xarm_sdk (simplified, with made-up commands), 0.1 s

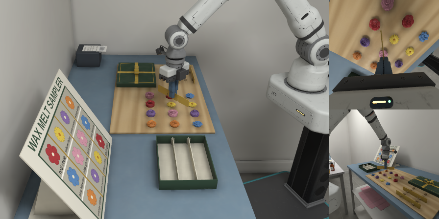R 595 -114 95, -1 -1 -100, -93 -36 1, 1. Base. Camera 1108 925 721, -36 -78 -51, -92 40 4
arm.set_servo_cartesian([595.0, -113.7, 95.5, 179.3, -0.5, -69.2])
arm.set_gripper_position(8)
base.move(0.0, 0.0, 0.0)

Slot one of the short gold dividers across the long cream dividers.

arm.set_servo_cartesian([612.0, -62.8, 95.2, 179.6, 0.1, -62.2])
arm.set_gripper_position(2)
base.move(-0.1, 0.0, 0.0)
